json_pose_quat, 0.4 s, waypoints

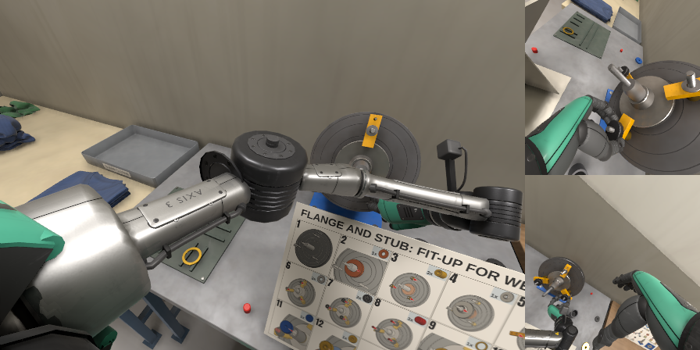R 473 -151 594, 0 0 -100, 100 0 0, 96, tips 15 -12 123, 21 106 124, 4 106 125, -13 107 122, -28 104 102. L 561 -70 179, 87 1 -50, 28 -84 47, 32, tips 18 -23 124, 24 -69 125, 6 -71 125, -10 -40 59, -21 -40 53. Base. Head 26 39. Camera 88 37 567, 68 33 -65, 43 -90 -1
{"right": {"position": [0.473, -0.151, 0.594], "rotation": [0.000, -0.707, -0.707, 0.000], "gripper": 0.096, "thumb": [0.015, -0.012, 0.123], "index": [0.021, 0.106, 0.124], "middle": [0.004, 0.106, 0.125], "ring": [-0.013, 0.107, 0.122], "little": [-0.028, 0.104, 0.102]}, "left": {"position": [0.561, -0.070, 0.179], "rotation": [0.140, 0.829, 0.251, 0.480], "gripper": 0.032, "thumb": [0.018, -0.023, 0.124], "index": [0.024, -0.069, 0.125], "middle": [0.006, -0.071, 0.125], "ring": [-0.010, -0.040, 0.059], "little": [-0.021, -0.040, 0.053]}, "base": [0.000, 0.000, 0.000], "head": [0.447, 0.684]}

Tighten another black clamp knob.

{"right": {"position": [0.474, -0.151, 0.594]}, "left": {"position": [0.560, -0.071, 0.179], "rotation": [0.107, 0.844, 0.198, 0.486], "gripper": 0.017, "thumb": [0.016, -0.048, 0.116], "index": [0.023, -0.060, 0.122], "middle": [0.006, -0.060, 0.121], "ring": [-0.011, -0.042, 0.057], "little": [-0.021, -0.041, 0.051]}}
